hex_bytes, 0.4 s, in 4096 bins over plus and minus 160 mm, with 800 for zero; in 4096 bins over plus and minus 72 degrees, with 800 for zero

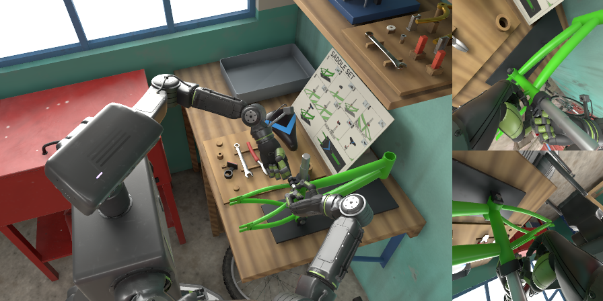R 150 907 641, -36 10 93, -65 69 -32, 2, tips 17 34 106, 18 58 108, 7 44 67, -10 40 59, -21 40 53. L 144 909 668, 29 11 -95, -28 -94 -19, 2, tips 17 -34 107, 19 -58 108, 6 -44 68, -10 -42 60, -21 -41 55. Base. Camera 1898, -4 75 66, 100 5 0

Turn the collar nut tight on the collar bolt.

7FB8037FB8057EB844EDE7F279281E7F286982680080081F7FF7FD8228008008008017FF802800800800FFF8087F97F28008008008008008008018007F27FA8007F3800800800
